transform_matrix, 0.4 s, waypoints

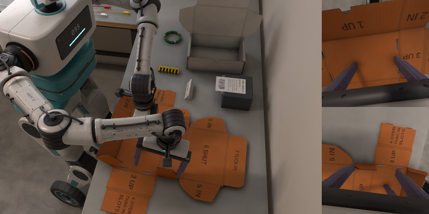R 553 -253 70, -16 -3 -99, -97 -17 17, 128. L 452 -109 15, 5 1 -100, -19 98 0, 116. Base. Camera 761 -732 1040, -24 58 -78, 92 38 0
right matrix: 0.170 -0.972 -0.163 0.553 -0.986 -0.166 -0.034 -0.253 0.006 0.167 -0.986 0.070; gripper: 0.128
left matrix: -0.980 -0.192 0.048 0.452 -0.191 0.981 0.010 -0.109 -0.049 0.000 -0.999 0.015; gripper: 0.116
base: 0.000 0.000 0.000

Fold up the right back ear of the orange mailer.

right matrix: 0.170 -0.970 -0.173 0.511 -0.985 -0.167 -0.032 -0.261 0.002 0.176 -0.984 0.097
left matrix: -0.981 -0.188 0.051 0.451 -0.188 0.982 0.010 -0.109 -0.052 0.000 -0.999 -0.004
